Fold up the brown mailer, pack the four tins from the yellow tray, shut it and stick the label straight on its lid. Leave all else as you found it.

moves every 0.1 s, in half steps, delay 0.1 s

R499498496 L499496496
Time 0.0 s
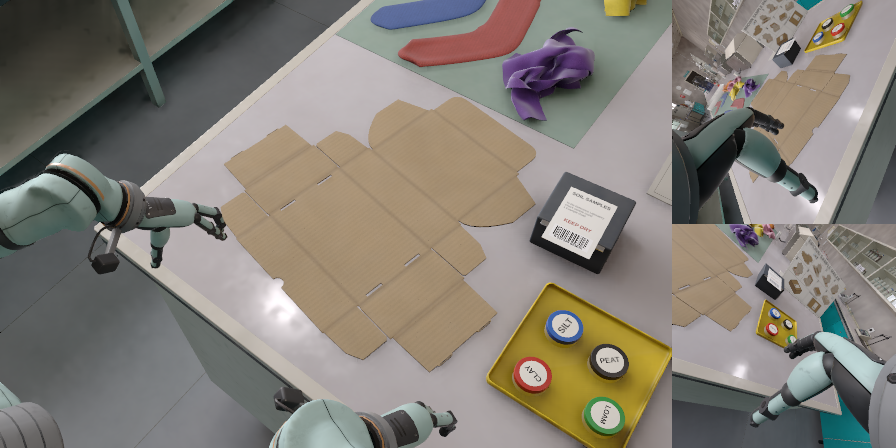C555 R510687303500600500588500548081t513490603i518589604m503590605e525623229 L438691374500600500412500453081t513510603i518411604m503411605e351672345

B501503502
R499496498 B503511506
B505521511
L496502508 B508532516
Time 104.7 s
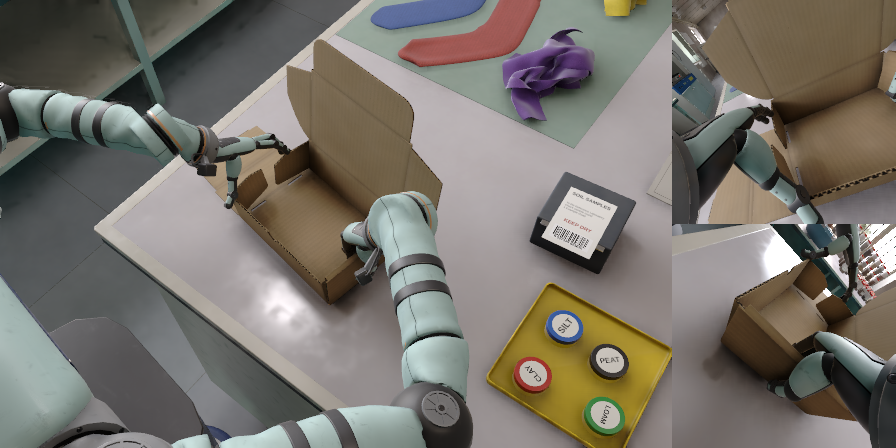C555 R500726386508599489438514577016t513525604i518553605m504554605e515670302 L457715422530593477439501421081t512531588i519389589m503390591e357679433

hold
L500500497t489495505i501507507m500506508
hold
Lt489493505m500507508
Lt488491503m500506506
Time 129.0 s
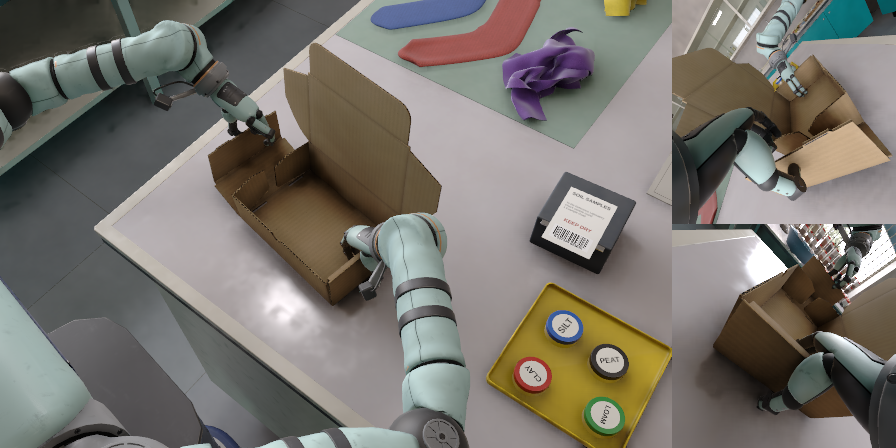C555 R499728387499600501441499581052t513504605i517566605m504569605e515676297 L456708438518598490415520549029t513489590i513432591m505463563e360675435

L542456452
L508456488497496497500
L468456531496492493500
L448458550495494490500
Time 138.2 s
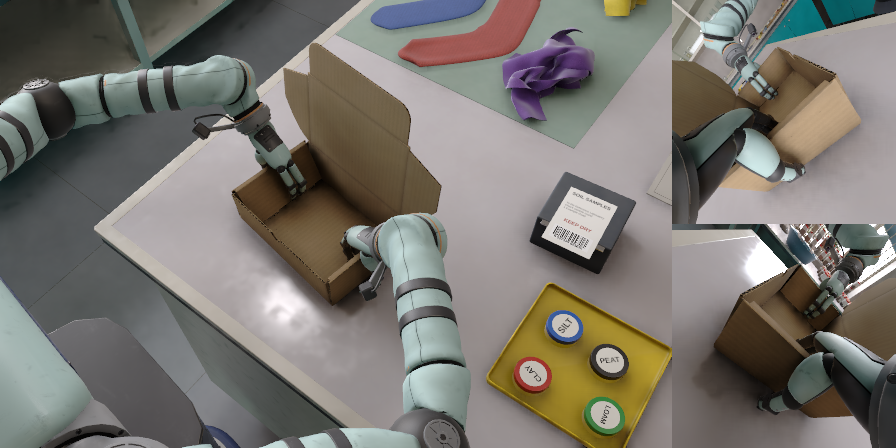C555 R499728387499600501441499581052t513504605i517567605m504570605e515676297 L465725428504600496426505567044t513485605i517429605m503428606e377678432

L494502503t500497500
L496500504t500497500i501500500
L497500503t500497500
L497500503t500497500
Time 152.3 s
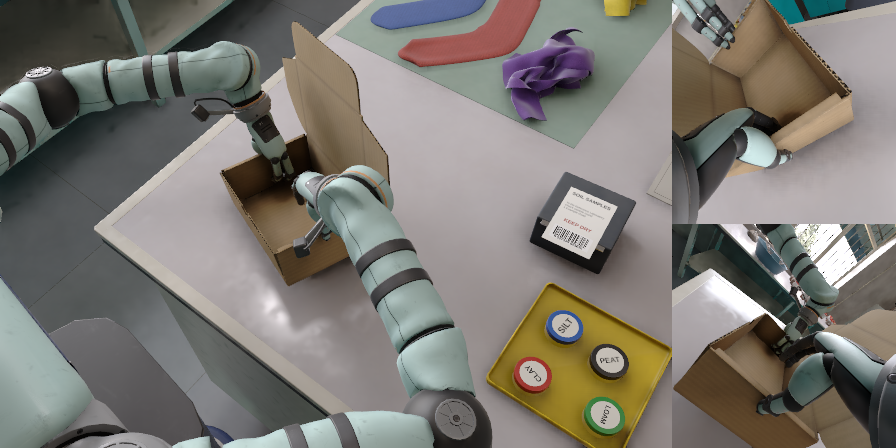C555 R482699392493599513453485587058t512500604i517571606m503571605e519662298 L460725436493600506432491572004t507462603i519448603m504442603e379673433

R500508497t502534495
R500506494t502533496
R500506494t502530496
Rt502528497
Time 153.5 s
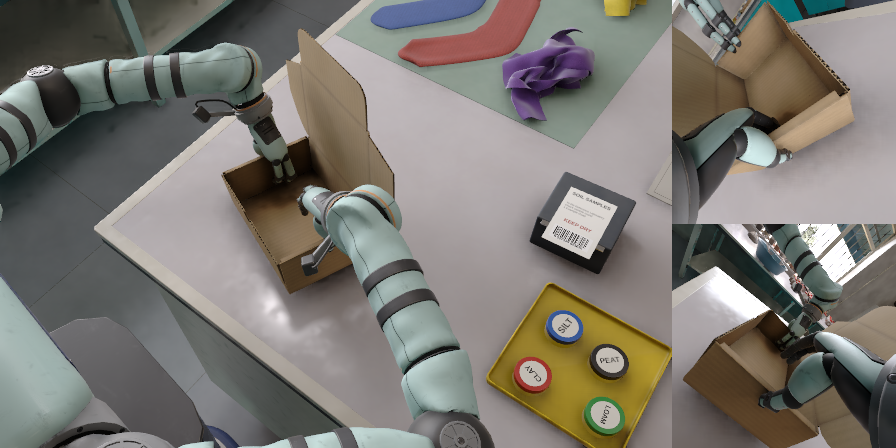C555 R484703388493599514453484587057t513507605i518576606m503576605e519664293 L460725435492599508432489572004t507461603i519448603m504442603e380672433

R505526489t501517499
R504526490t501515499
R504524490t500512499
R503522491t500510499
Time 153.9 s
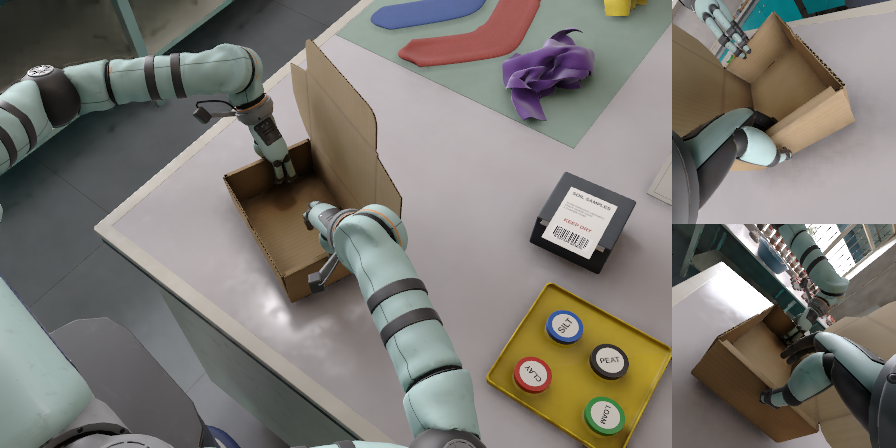C555 R485709385492599514453484587053t513510605i518576606m503576605e519668289 L461725435491599508432488572003t507460603i519447603m504442604e380672433

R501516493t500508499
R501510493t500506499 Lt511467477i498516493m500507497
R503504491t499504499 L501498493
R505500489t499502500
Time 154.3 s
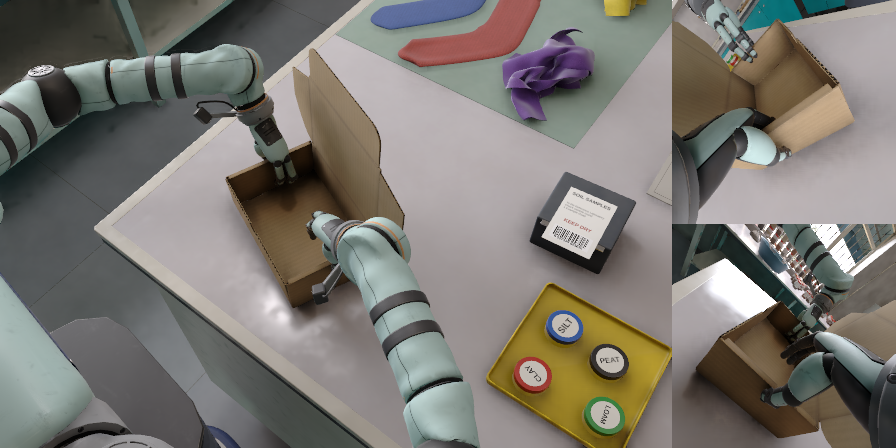C555 R486712384492599515453483587052t514512605i518576606m503576605e519670287 L461725434491599508432488572003t508459602i519445604m504440604e380672433

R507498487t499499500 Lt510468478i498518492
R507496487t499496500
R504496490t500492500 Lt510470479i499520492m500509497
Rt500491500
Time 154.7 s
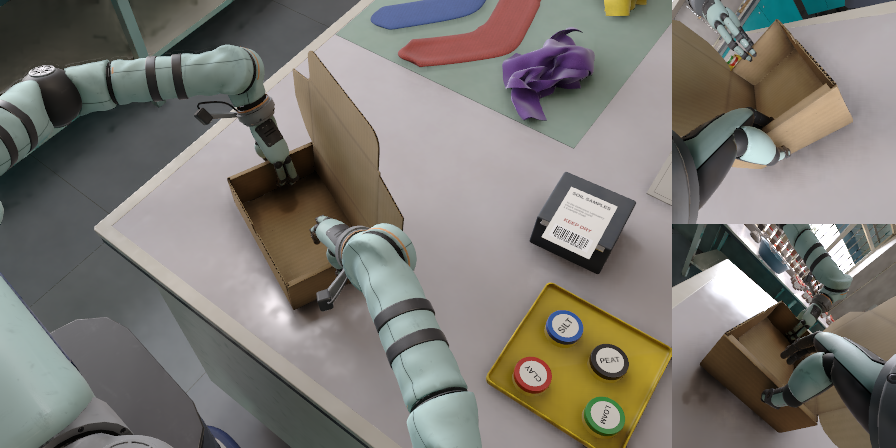C555 R488712381492599515453483587053t513511605i518576606m503576605e519669285 L461725434491599508432488573003t507457602i518444604m504439604e380672433

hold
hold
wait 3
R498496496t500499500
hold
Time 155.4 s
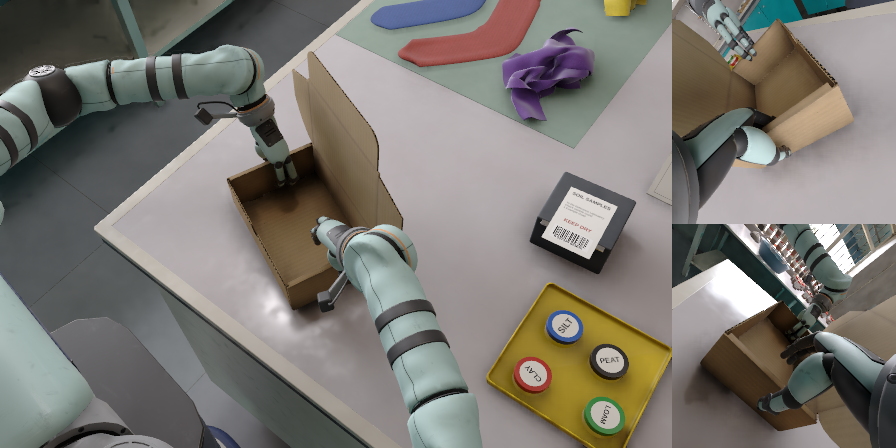C555 R488712381492599515453483587061t513503605i518576606m503576605e519669284 L461725434491599508432488573003t508457602i520445604m504439604e380672433

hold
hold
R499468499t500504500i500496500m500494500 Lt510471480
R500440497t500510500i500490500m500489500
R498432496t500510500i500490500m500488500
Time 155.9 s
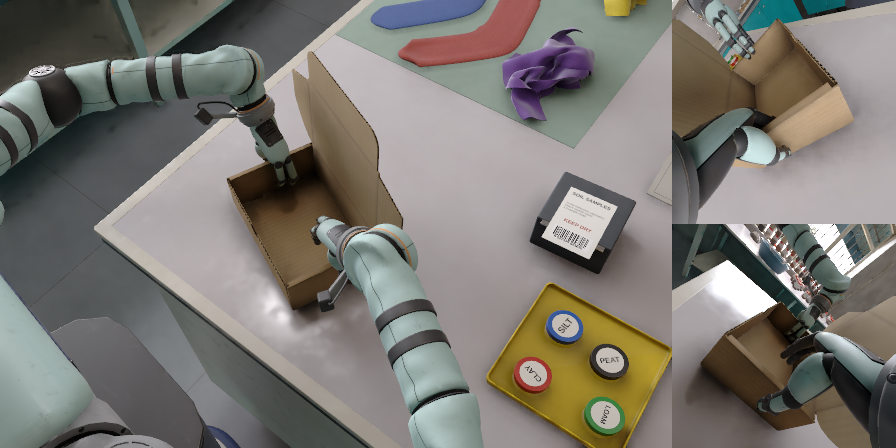C555 R488709381492599515453483587060t513503605i518575606m503575605e520668284 L461725434491599508432488573003t508458602i520445604m504439604e380672433

R496438499t500510500i500490500m500488500
R488464510t500510500i500495500m500495500 L498498496501496499500
R478490523501500501500t500504500i500494500m500496500 L501498493501492499500
R467502535503498503500t500504500 L503498491500488500500
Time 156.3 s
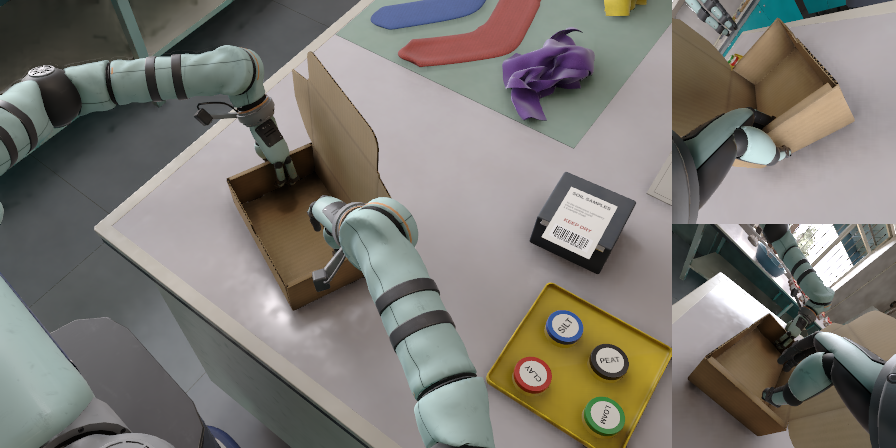C555 R487698382492599515453483587034t513515605i517563606m503561605e521661285 L461725433492599508431488571003t508458602i520445604m504439604e380672433

R456504544t500503499i500496499 L505498489500486500500
R452506548504500501500t501513497i500491498m500495499 L505498486500484500500
R451506550504500501500t500501500i500499500m500499500 L504498487500484500500
R452506548504498501500m500501500 L505498486500484500500
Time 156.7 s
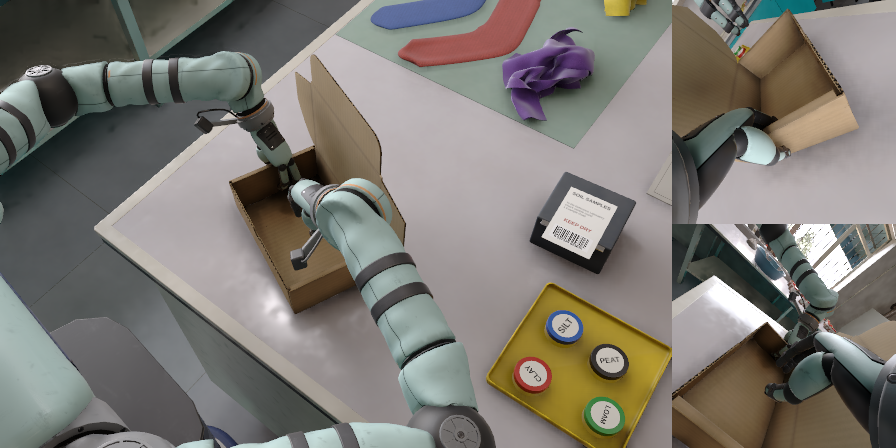C555 R478699391490598517453481586023t513522604i517557605m503558605e519664296 L463725431491599507424489564003t507457602i520446603m504438604e379673434

R453506547506498503500i500504501 L507498484500484500500t511471481m500511496
R460504542 L507498487501486501500
R466504534504500501500 L505498489501488501500
R475502523 L503498491500490500500
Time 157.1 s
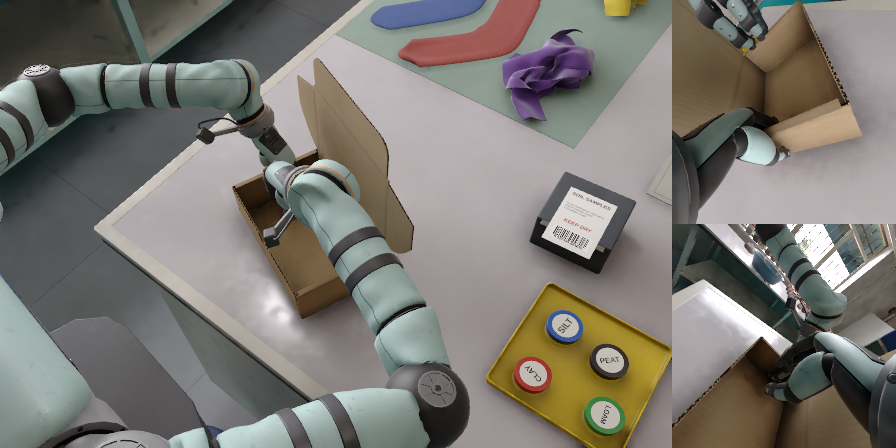C555 R468701402489598519452478585026t513520605i517559606m503559605e514667308 L464725429490599506417488554002t506458602i520447603m505438604e378672434

R484500515503500500500 L501498493500494500500t513471481i497516493
R492498506
hold
hold
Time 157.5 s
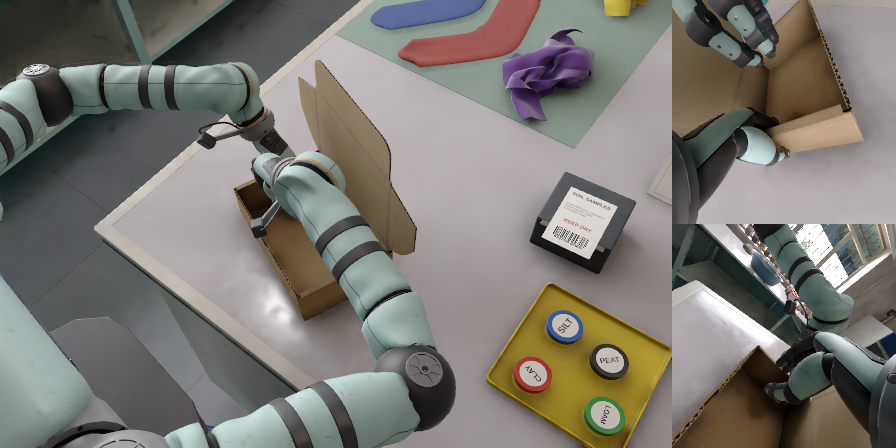C555 R464702406488597520452477584027t512520605i517559606m503559605e512668312 L464725428490599505414489550002t506458602i520447603m505438604e378672434

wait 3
R500498497 Lt515471480m498512496
hold
hold
R479506513501512501500 L500498497
R459516532501524501500
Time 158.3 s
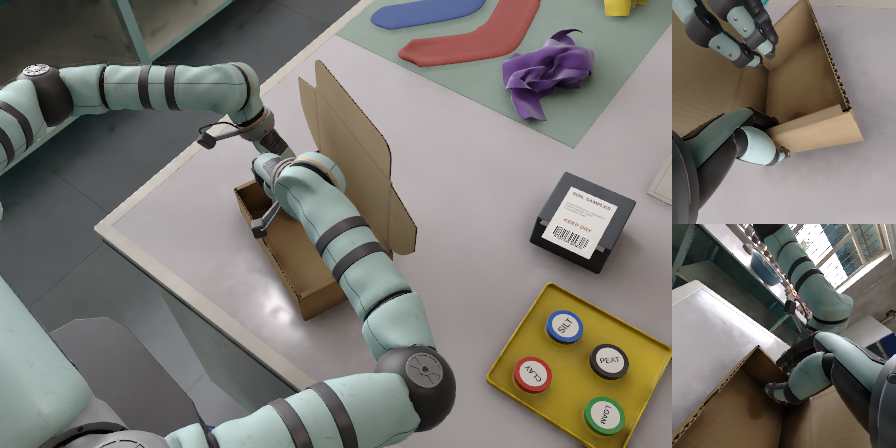C555 R464702407488597521453476585027t512520605i517559606m503559605e512668312 L464725428490599505414489550002t506458602i520447603m505438604e378672434

R454524534500526500500
R461528530501520499500
R479522516501512499500
R493514502 Lt516471481i497517492
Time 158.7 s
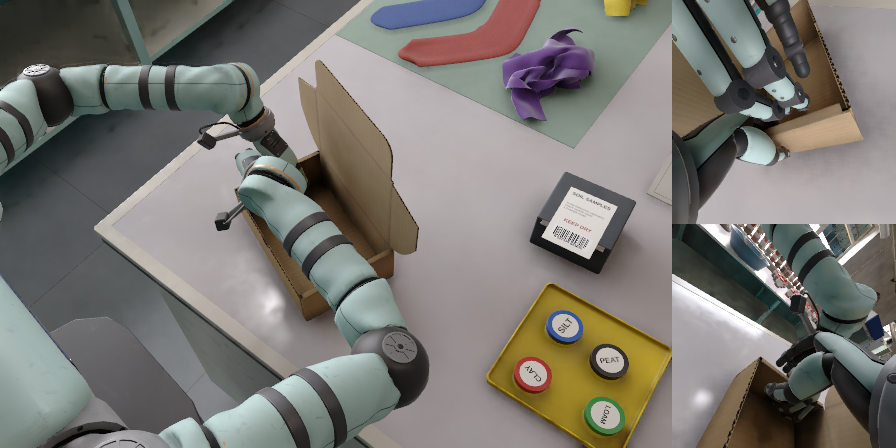C555 R455708414492597522468476592027t513520605i517559606m503559605e506673320 L464725428490599505414489550002t506458602i520447603m505438604e378672434

R497510497
R499508499 L500500497
R500508497 L499502499
R500510497 L500504500
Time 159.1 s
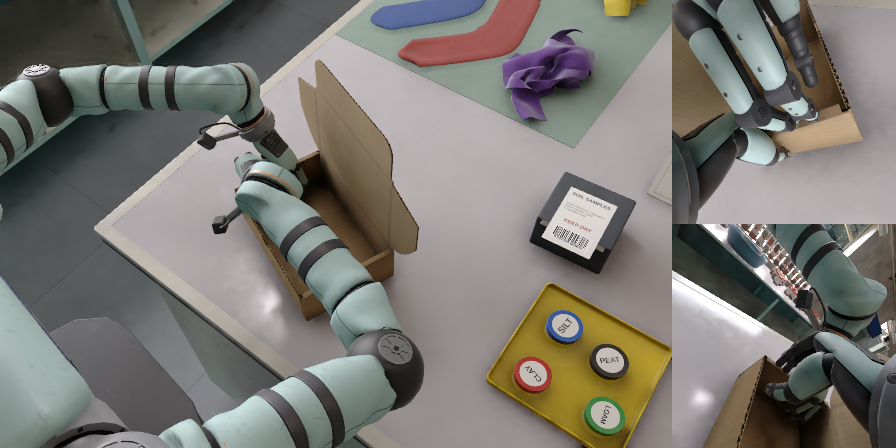C555 R455710414492597523469476592027t513520605i517559606m503559605e505675320 L464725427490599505414489550003t506458602i518447603m504438604e378672434

R500514497
R500516497 L500504500
R501518499m500498502 L500506500
R501520499
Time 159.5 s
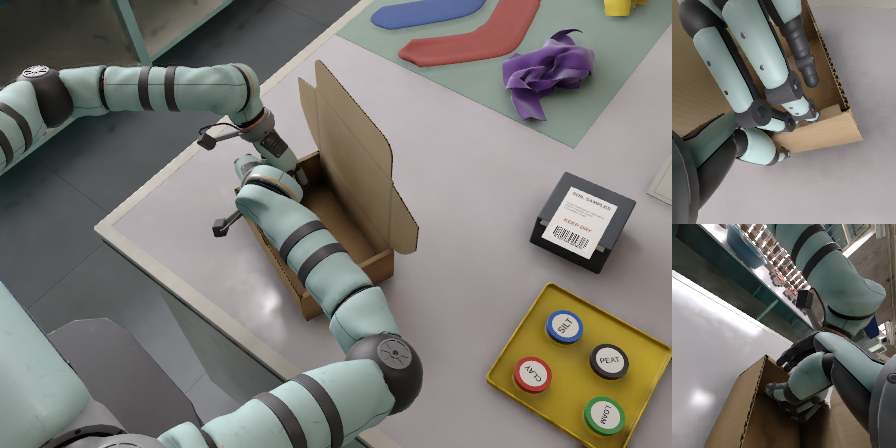C555 R455711414492597525469474591028t513520605i517560606m503560604e504676320 L464725427490599505414489550003t506458602i518447603m504438603e378673434

R501522499i500498500
R501524499 L500506500
R503524497i501498499
R503524497494500500500i501497499m501497503 Lt518470480
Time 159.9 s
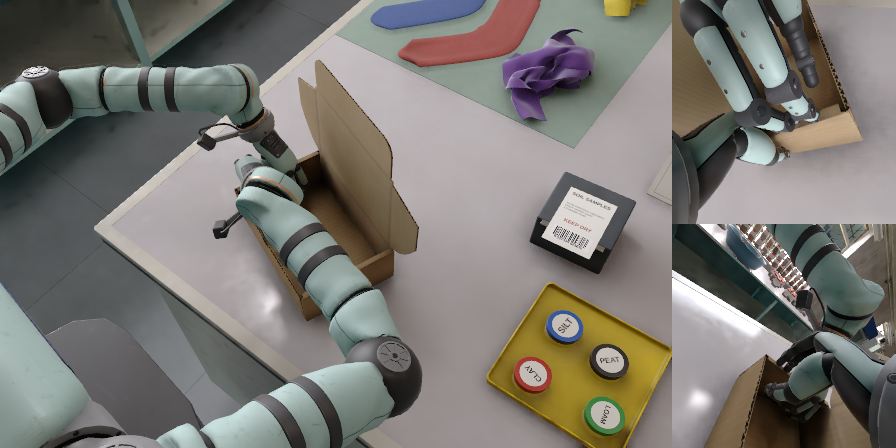C555 R455711414492596526469473591029t512520605i517560606m503561604e504677319 L464725427490599505414489550003t506458602i518447603m504438603e378673434

hold
Rm500496503
Ri500496499
Ri499496499m500495503
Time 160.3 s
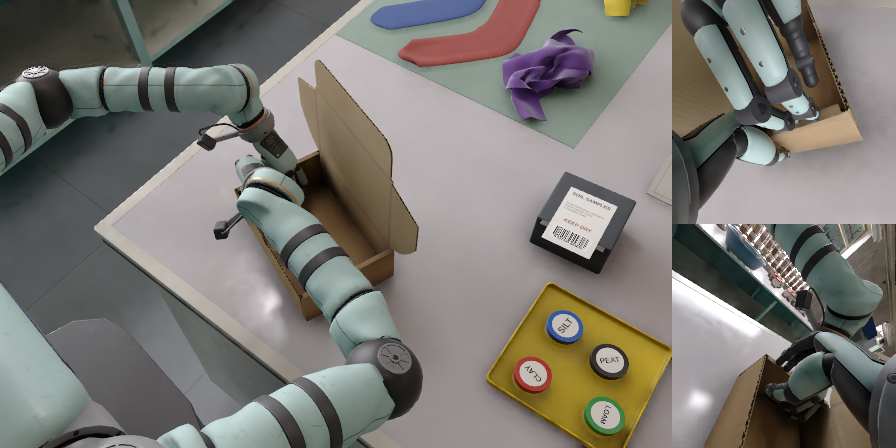C555 R455711414492596526469473591029t512519605i518560605m503561604e505677319 L464725427490599505414489550003t506458602i518447603m504438603e378673434

L500506500501502501500t514477487i499513495m499509497
R501524499i499496500 L501504499501516501500t505492497i500505498m500503499
L503504497500532500500t500501500i500499500m500499500
R500522500m501495503 L504502496500540500500t500501500m500498500
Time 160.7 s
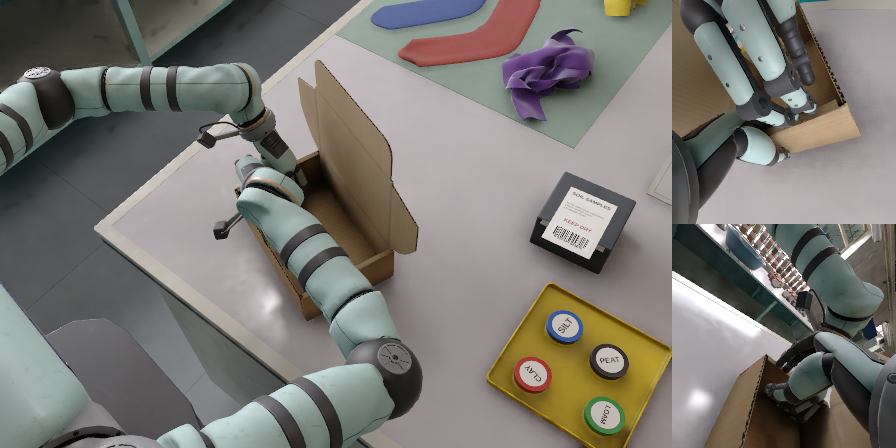C555 R455711414492596526469473591027t512519605i518557605m503560605e505677319 L465725428491599507419489557004t505459602i518446603m504438603e379673434

Ri500499500 L507500496500542500500t501501499i500499500m500497500
L507498496500542500500t501500499i500498500m500497500
R500522497i500502500m500497502 L505496494499538499500t502505500i500493501m500494501
R500518497 L504492493496522496500t505519501i500486502m500488502
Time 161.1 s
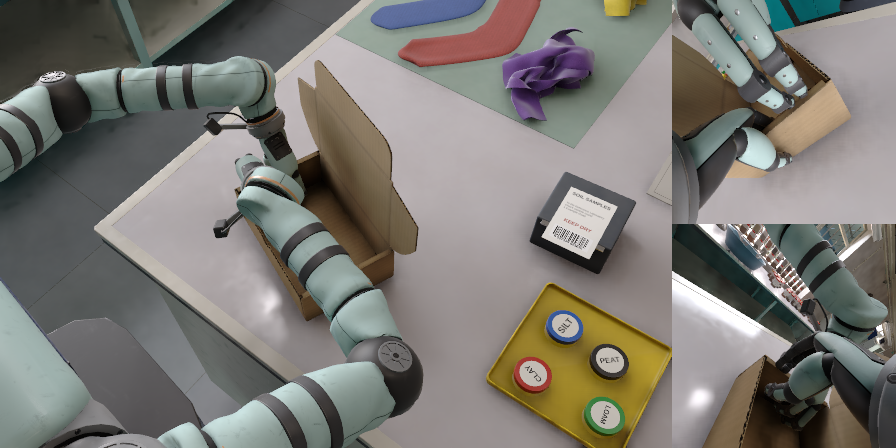C555 R455710414492596526469473591025t512519605i518556605m504558606e505677319 L466725427494599509440489580013t505466603i518444603m504435603e385674432

R500512497 L503490494491506495500t507530500i500481502m500483502
R499508499i500501500m500497501 L501488496490500493500t507528499i500484501
R499504499 L501488496488498492500t503514500i500492500m499494500
R500494497m500498500 L501488496488498492500t501503501i500499500m499500500
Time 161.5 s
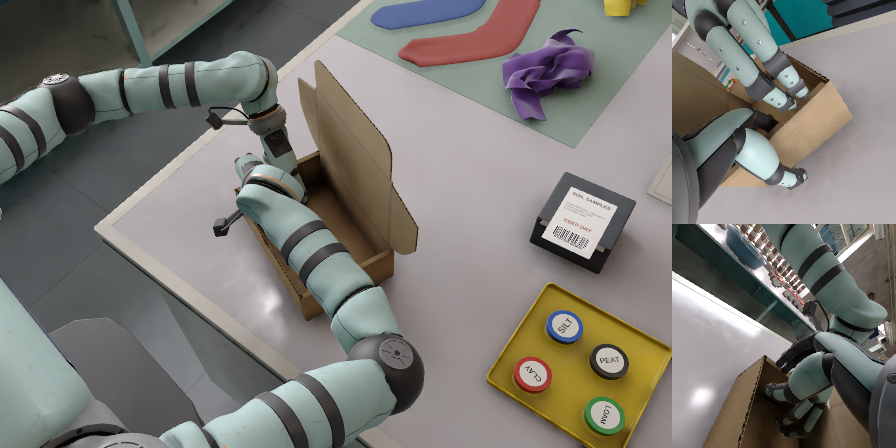C555 R455710414492597525469474591026t512520605i518558605m504558607e505676319 L466724426499600503445497583060t512494604i518424606m504418606e386675431

R501482496 L500490497490500493500t500498501i500502500m500503500
R503466491m500500499 L500492497493500496500i500504500m500504500
R504460487m500502499 Lm500504500
R501474490m500503499 Lm500504500
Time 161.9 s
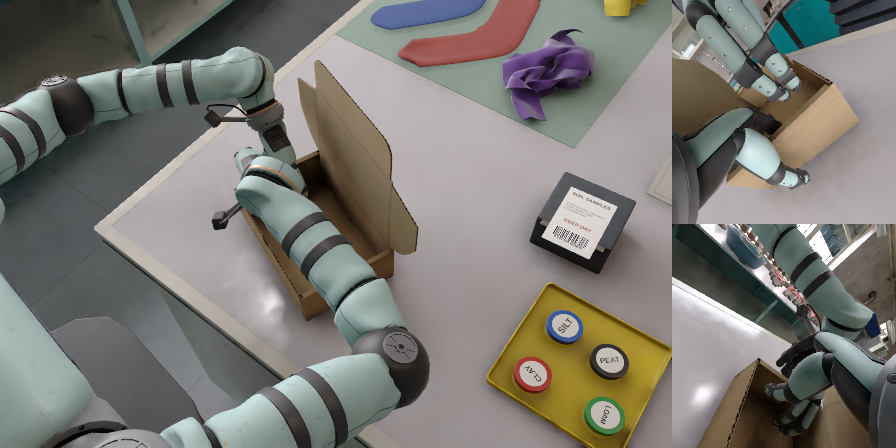C555 R456705413492597523469475592025t512520605i518558605m504556606e506673320 L467722426503600496444505583057t513494605i518427605m504421606e384676431

Lm500504500
R500498497 Lm500505500
hold
hold
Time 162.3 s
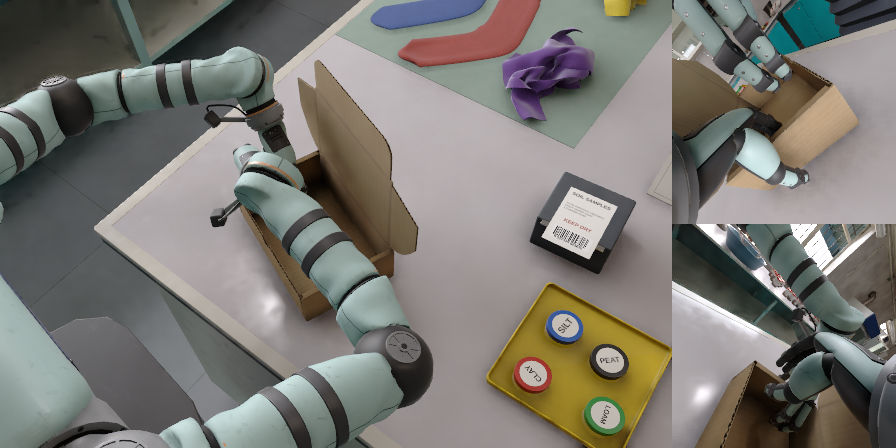C555 R456704413492597523469476592027t512520605i518558605m504559606e507671319 L467722426503600496444505583054t513493605i518428605m504427606e384676431

hold
L497498494
hold
L498498496
hold
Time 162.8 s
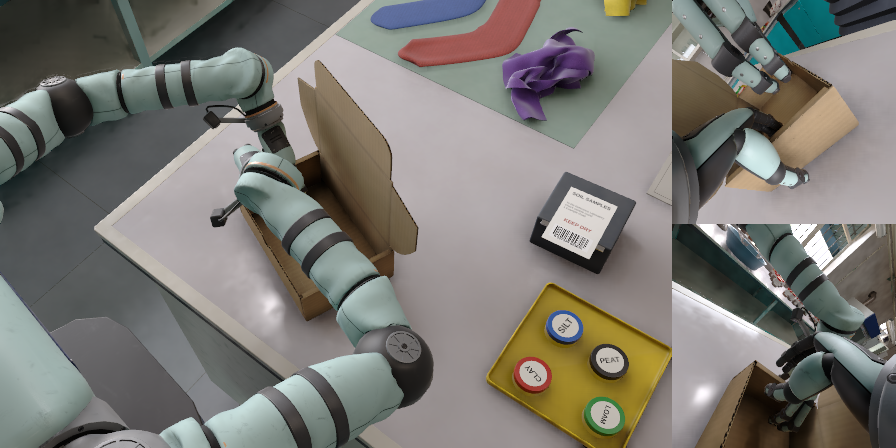C555 R456704413492597523469476592027t512520605i518558605m504559606e507671319 L467722425503600496444505583053t513493605i518428605m504428606e384676431

hold
R509484470496518499500t500498500i500502501m500502500 L500502497501500501500
R518474443493536499500t500493500i500508501m500507500 L500508497
R522474430493544499500t500487500i500513500m500512500 L501510496504500501500
R525480430493544499500t500484500i500516500m500516500 L501510496
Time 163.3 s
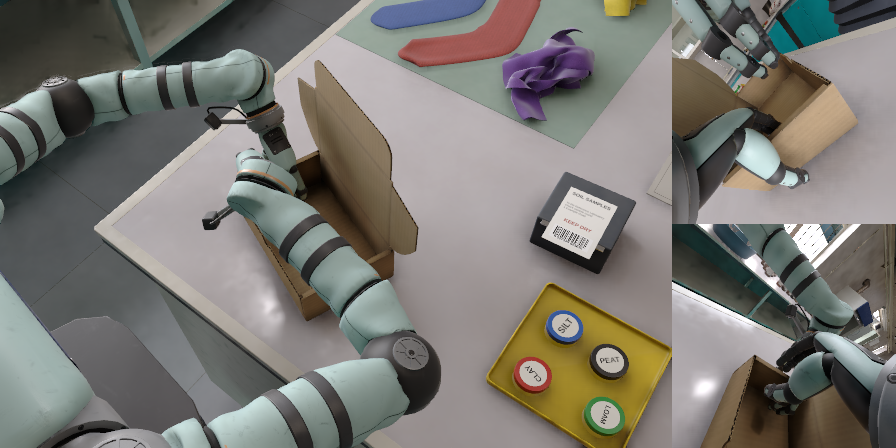C555 R458701407495598521481478596032t512517605i518561606m504562606e509670316 L467724425502600496444504583053t513493605i518428605m504428606e384676431

R529490431494544500500t500482500i500517500m500517500 L501508496501500501500
R530498430496544499500t500486500i500513500m500513500 L500508497503498503500
R533508430496542499500i500507499m500508499 L500508497
R533518432497540500500 L500506497501500501500
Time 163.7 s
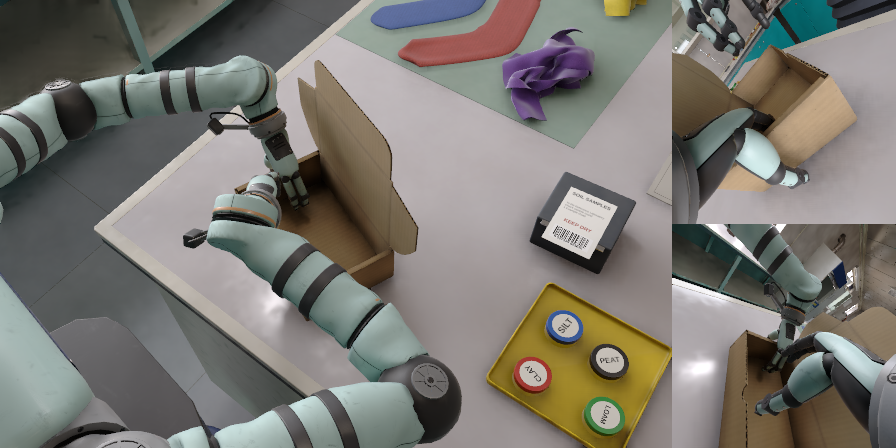C555 R465699391502598518514482597072t512497605i518582606m504581606e513669308 L467726425501600499444501583053t513493605i518428605m504428606e385677430

R532528440499536499500 L500506497501500501500
R527540448499530499500 L501504499
R517560464499520499500
R512572481499510499500 L499502499
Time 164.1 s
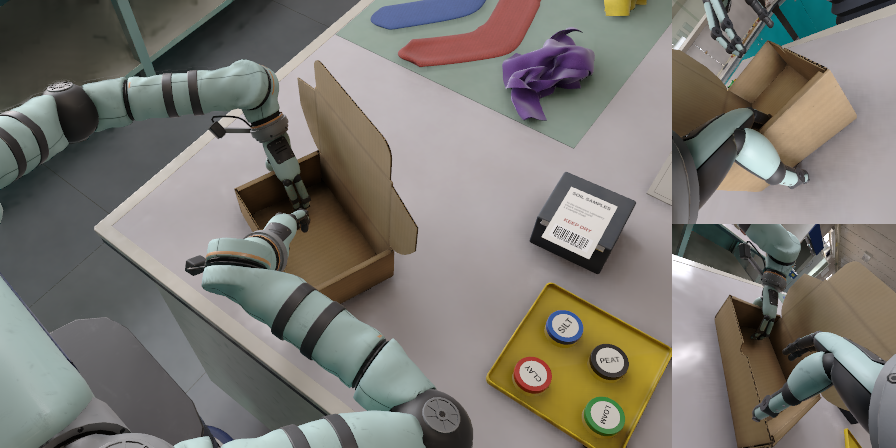C555 R472705378507598517540482590078t512494605i518584605m504585605e515673300 L468728425500600499444501583053t513493605i518428605m504429605e386678430

R507546493 L499502499501500501500
R501514496 Lm499499500
hold
Lm499498500
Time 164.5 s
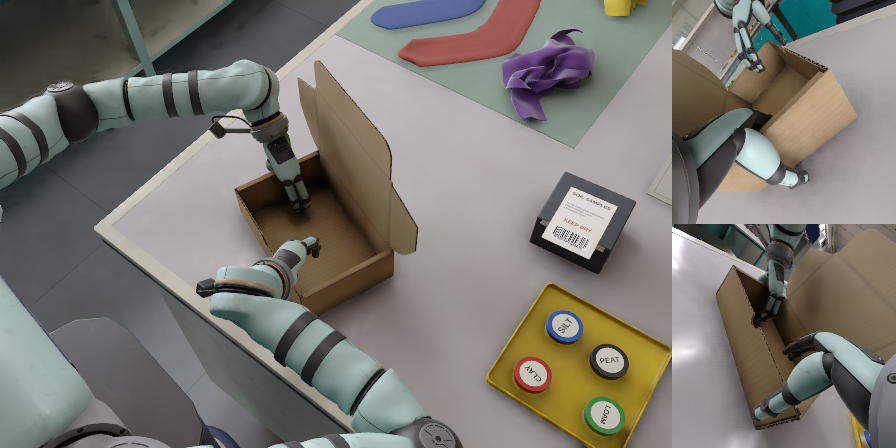C555 R474716376508598516544482588078t512494605i518584605m504585605e514679296 L468728425500600500444500583053t513493605i518428605m504429605e386678430

hold
Li499501500
R499496501 L499502499m500499501
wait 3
R507498504 Li500501500
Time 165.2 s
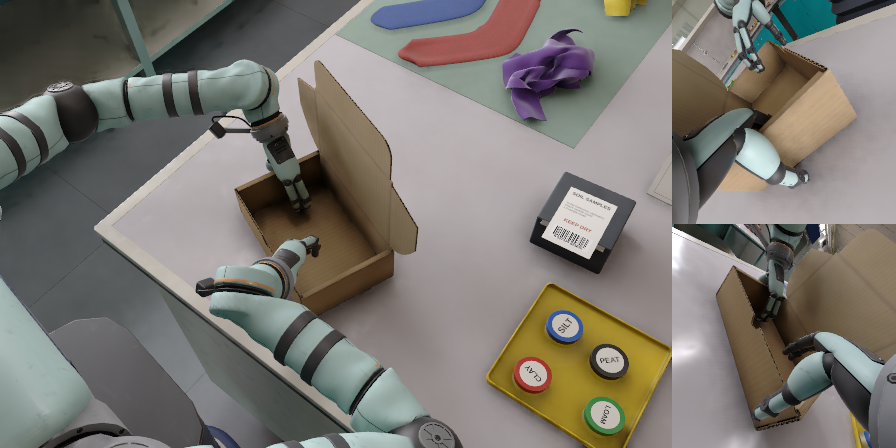C555 R474716376508598516544482588078t512494605i518584605m504585605e514679296 L468728425500600500444500583053t513493605i517428605m503428605e386678430

R516498509
R520498508500498500500 L499502499501496501500m500498501
R519498506500494500500 L497502500501492501500i500502500
R520498505500490500500 L497502500501490501500i500501500m500498501
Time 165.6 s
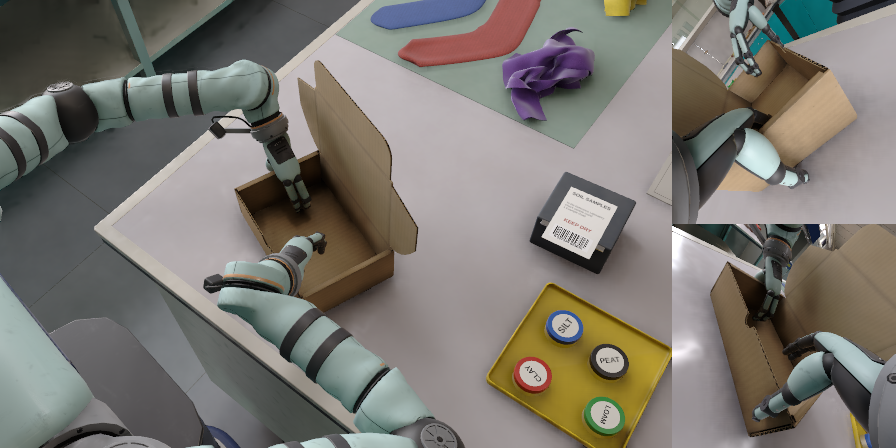C555 R477716378508598516543483589078t512494605i518584605m504585605e515678295 L468728425500600500443500582053t513493605i517428605m503428605e386678430

R523498505500486500500t500501500 L497502500500486500500
R523498508501484501500 L497502500500484500500i500499500
R523496508501484501500 L497502500501484501500
R523496508500486500500t500502500 L499502499501486501500m500501501
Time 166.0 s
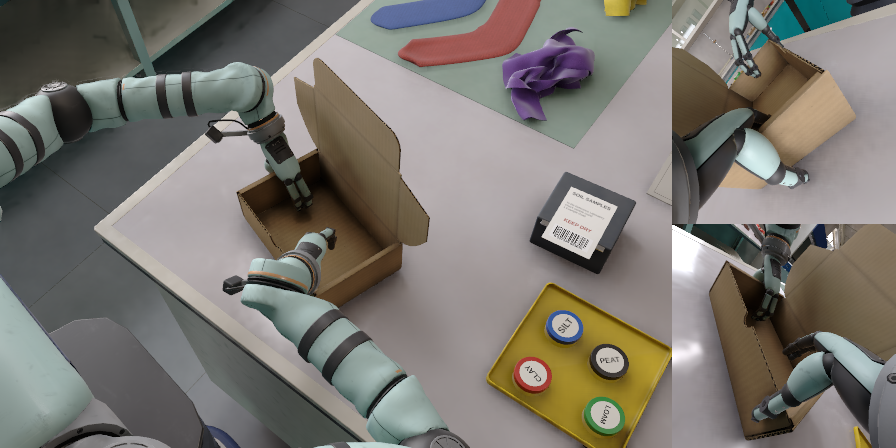C555 R482716379506598516534483592079t513493604i518584605m504585605e517675291 L467728425501600499435501576053t513493605i517429605m503426605e383678431

R523498508500486500500 L497504500501486501500
R519498506500486500500 L497504500501486501500
R516496507500490500500t499502501 L496504499501490501500m501502500
R511496505500492500500 L496504499500492503500m501503500
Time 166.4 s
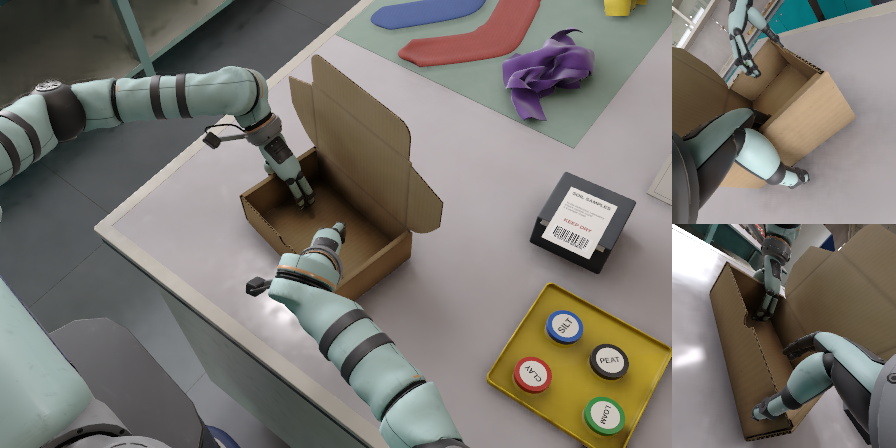C555 R487716381504598517524483596078t514494604i518584605m504585605e518671288 L468727425501600500427500568054t513493605i517428605m503426606e381678431

R506494503500494500500 L497498500500494503500
R497474494t499503501 L494464500
R488450489 L493424502m500503500e495456517
R490432490t499500500 L494400500497500497500m499500500e494446519
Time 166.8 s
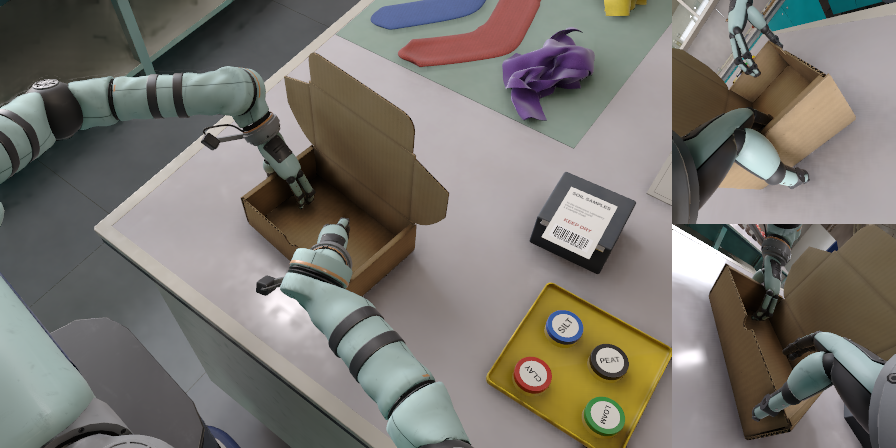C555 R488714381503598517520483597077t513495605i518584605m504585605e519669287 L467725425500600500424500565053t513493605i517428605m504428606e379677432

R494428495t500499499 L494400500494500495500
R497452497 L496436499m500499500
hold
Rt500499500 L500496500
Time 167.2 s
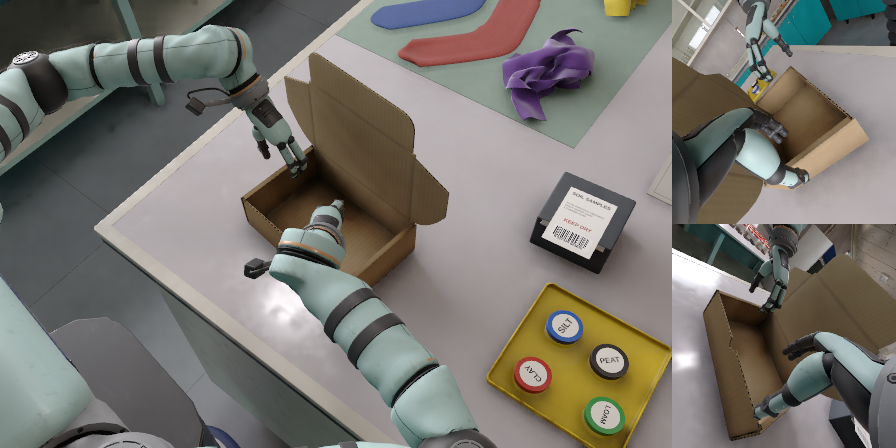C555 R487701380504598517520483596077t512495605i518584605m504585605e521660287 L466706425503600498424503565052t513493605i517428605m503429605e377667436

hold
hold
hold
R497496497
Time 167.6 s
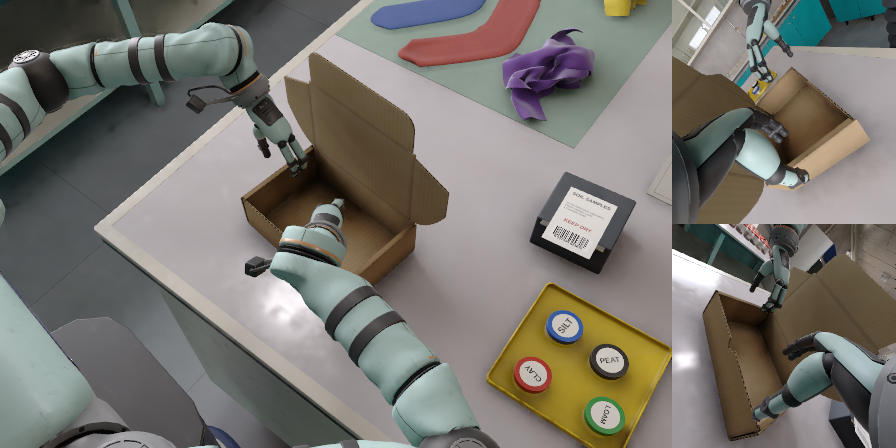C555 R487701381503599517520483597078t512494604i518584605m504585605e521660287 L467706426502600498424503565053t513493605i517428605m504428605e377667436

R497498497
R497498497
hold
hold
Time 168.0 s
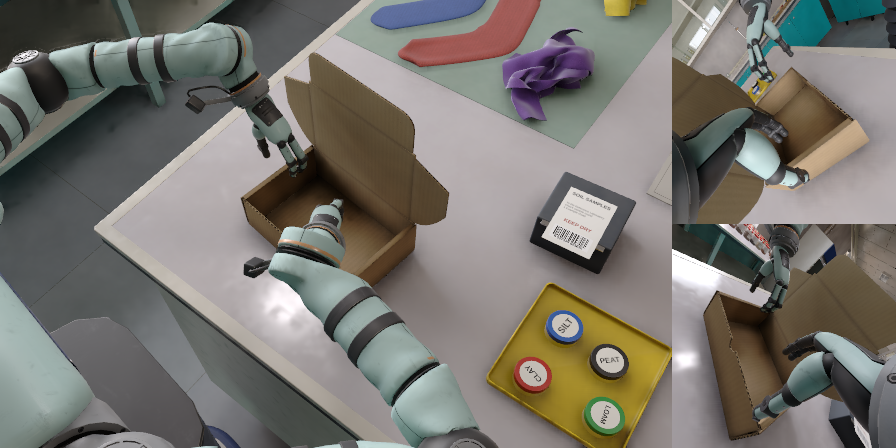C555 R487701380503599517520483597078t512494605i518584605m504585605e521660287 L467706426502600498424503565053t513493605i517428605m504428605e377667436

R503496494 L462468511496484493500t500503500i500497500m500497500
R508496488 L426444521491468486500t500509500i500491500m500491500
R515494478500502500500 L406444516491466486500t500512500i500488500m500488500
R527494468497502500500 L400454510494468489500
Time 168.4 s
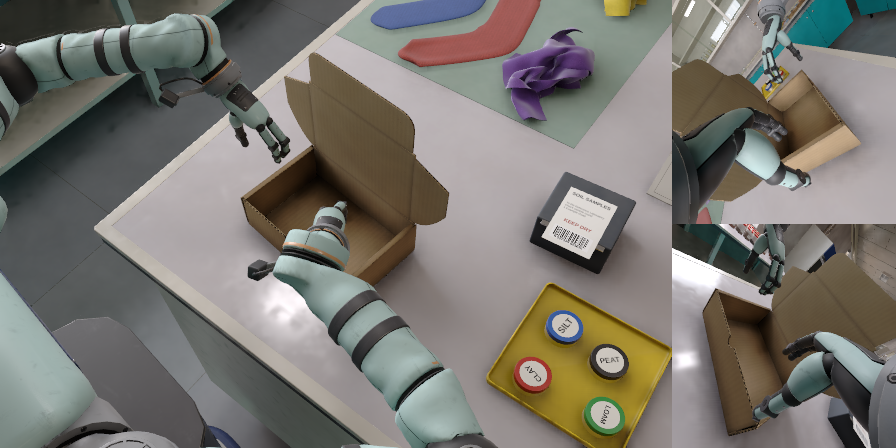C555 R489701379503599517520483596078t512494605i518584605m504585605e521660285 L457699428510599495415511552064t513499605i517422606m504422606e365665437

R540494458496502502500e503474450 L397462505496470493500
R547494453496504502500e501470443 L398468501496472496500
R549494450497504500500 L395472501497472497500
R548494449497504500500 L394472499497472497500
